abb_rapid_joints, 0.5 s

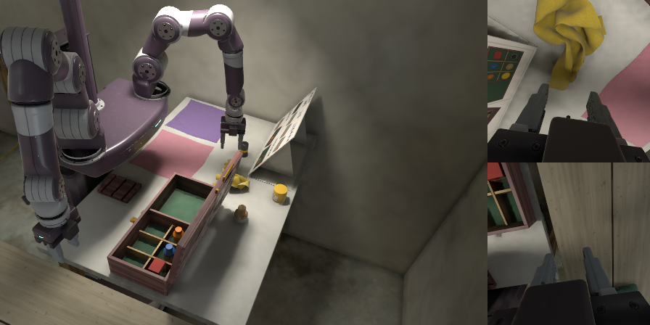R joints 63 11 25 124 0 19 -63, 185 -436 244, 0 -1 -100, 1 -100 1, 42. L joints 18 25 43 103 4 9 -90, 351 281 133, 1 -1 -100, -93 -38 0, 58. Torso joints 823. Base. Camera 718 -823 1060, -20 73 -66, 93 35 11
T_ROB_R: MoveAbsJ [63.1,10.9,25.0,124.4,-0.5,19.4,-63.0], vmax, fine, tool0;
T_ROB_R: g_MoveTo 41.9;
T_ROB_L: MoveAbsJ [18.1,25.0,42.6,103.2,3.8,9.0,-89.7], vmax, fine, tool0;
T_ROB_L: g_MoveTo 58.0;
Set_torso [823.1];
Set_base [0.0,0.0,0.0];

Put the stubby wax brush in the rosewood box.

T_ROB_R: MoveAbsJ [63.0,10.9,25.0,124.5,-0.7,19.3,-62.8], vmax, fine, tool0;
T_ROB_L: MoveAbsJ [31.5,34.2,38.5,91.9,0.9,15.1,-102.4], vmax, fine, tool0;
Set_base [0.1,0.1,0.0];
